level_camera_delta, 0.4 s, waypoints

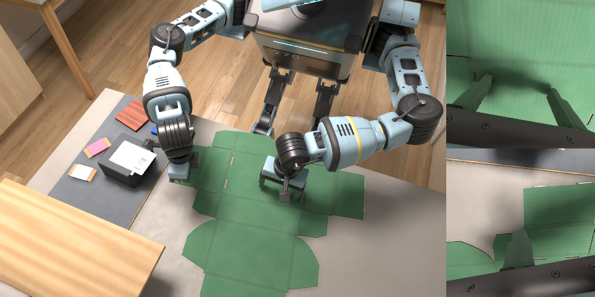R -142 872 499, 1 100 1, 8 -1 100, 0. L 117 920 482, -7 100 4, -92 -8 37, 90. Base. Camera 941, -4 83 56, 100 5 0

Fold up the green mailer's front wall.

R470556489500517501500 L501507500500500500500 B500500500
